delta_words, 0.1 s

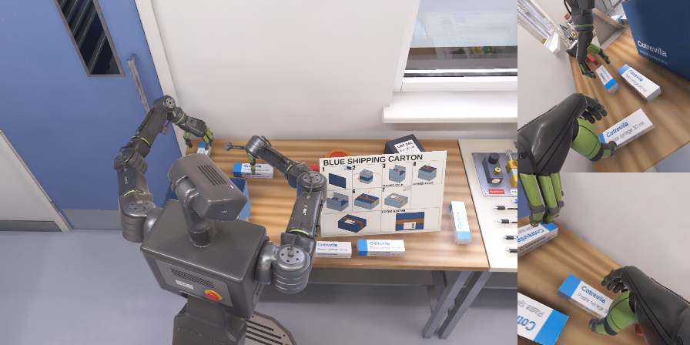R -117 1439 1174, -8 99 -7, 9 8 99, 64, tips 15 7 125, 21 86 125, 4 86 125, -12 86 122, -28 89 109. L -336 1409 1251, -3 100 0, -99 -3 13, 50, tips 15 -15 124, 21 -79 125, 4 -79 125, -13 -79 122, -27 -81 109. Base. Camera 2331, -5 79 62, 100 7 0

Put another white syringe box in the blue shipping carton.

R down 21 tipaway 0 close 1i500500500m500500500r500500500l501499500 L right 0 open 1t500500500i500499500m500499500r500500500l500500500 B500500500
